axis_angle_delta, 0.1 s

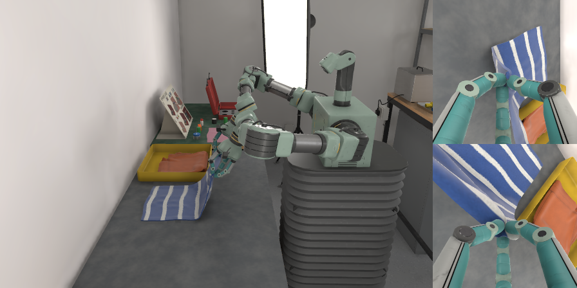R 511 -102 911, 50 0 -86, 22 -97 13, 4, tips 0 -10 147, 7 5 146, -11 3 147. L 511 112 910, 50 0 -86, 84 25 49, 3, tips 0 12 145, 10 0 147, -3 -6 145. Base. Camera 438 1414 1542, 5 -93 -37, -100 -5 -2

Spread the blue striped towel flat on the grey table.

right position: -2.9 0.0 -2.8; rotation: -0.03 1.00 0.00 4.0; gripper: 2.4; thumb: 0.0 2.3 -1.5; index: -2.6 -1.6 -2.2; middle: 3.3 -1.6 -2.5
left position: -3.0 0.0 -2.9; rotation: -0.03 1.00 0.00 4.0; gripper: 2.2; thumb: 0.0 -2.1 -1.3; index: -3.1 1.3 -2.5; middle: 2.3 1.8 -2.2
base: 0.0 0.0 0.0
